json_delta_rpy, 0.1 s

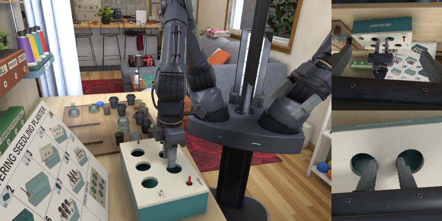R 498 -194 949, 0 0 -100, 79 62 0, 31. L 386 88 1123, 28 -62 -73, 91 40 0, 110. Base. Camera 1045 -21 1364, -86 -29 -41, -33 94 2

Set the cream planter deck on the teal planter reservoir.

{"right": {"grip": 0.41}}
